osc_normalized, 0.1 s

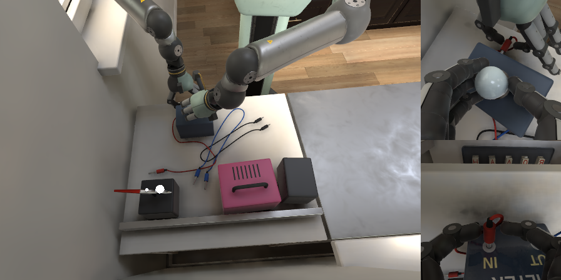R 448 -280 793, 24 12 -96, -31 95 4, 21, tips 0 -20 129, 23 97 134, 0 18 130, -23 98 133. L 523 -231 884, -31 -55 -77, -63 73 -27, 31, tips 0 29 144, 23 -11 147, 0 -20 147, -23 -13 147. Base. Camera 940 -75 1470, -46 -12 -88, -15 99 -6

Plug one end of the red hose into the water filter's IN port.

[-0.028, -0.012, -0.013, -0.006, -0.006, 0.009, 0.67, 0.000, 0.000, 0.000, 0.000, 0.000, 0.000, 0.000, 0.000, 0.000, 0.000, 0.007, -0.009, 0.000, 0.000, 0.000, 0.000, 0.000, 0.000, 0.74, 0.000, 0.000, 0.000, 0.000, 0.000, 0.000, 0.000, 0.000, 0.000, 0.000, 0.000, 0.000, 0.000, 0.000, 0.000]
